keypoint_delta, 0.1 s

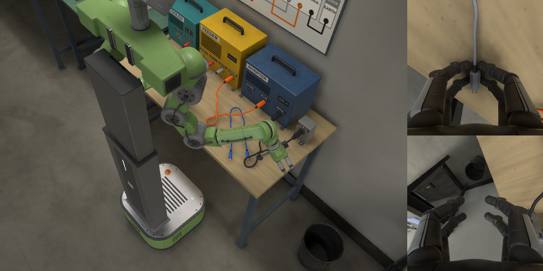R 384 1367 839, 48 87 -10, -22 23 95, 36, tips 18 -26 147, 18 26 146, -18 26 146, -18 -26 146. L -103 1502 1323, 0 100 -1, 100 0 -1, 12, tips 19 12 147, 18 -16 146, -18 -17 147, -18 17 147. Base. Camera 2337, 1 81 59, 100 -1 0

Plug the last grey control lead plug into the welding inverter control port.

R500500500499501505501499496t500499499i500500500m500500500r500500500 L500502500491499500507499499t500495500i500504500m500499500r500500499 B500500500
